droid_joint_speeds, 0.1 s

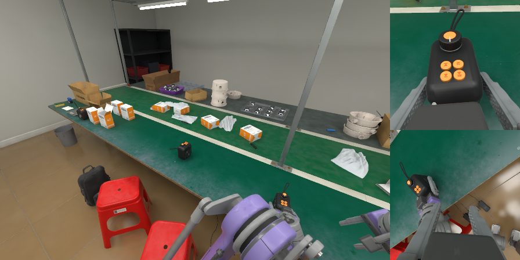R joints -38 25 75 7 61 34, 463 257 274, 16 38 -91, 5 -93 -37, 46. L joints 20 23 139 -44 41 61, 464 493 50, 46 69 -56, 83 -56 0, 80. Torso joints 220. Camera -23 89 769, 15 85 -51, 99 -17 0

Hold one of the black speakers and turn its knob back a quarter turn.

[0.00, 0.00, 0.00, 0.00, 0.00, 0.00, 0.42, 0.00, 0.02, 0.03, -0.01, 0.00, 0.01, 0.50, 0.000]
